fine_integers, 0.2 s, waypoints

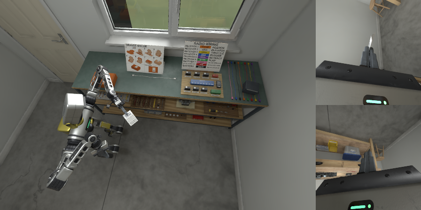R 355 -243 204, 31 -43 -85, 82 58 0, 0. L 432 98 202, 66 -66 -34, -24 24 -94, 0. Base. Camera 782 -301 1233, -8 43 -90, 99 9 -5
35482,-24350,20385,12061,23296,-3491,0,43156,9833,20151,-8694,20950,-14639,21,0,0,0

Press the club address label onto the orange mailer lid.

35484,-24334,20388,12059,23297,-3494,7,43153,9844,20146,-8695,20951,-14641,0,-89,0,174
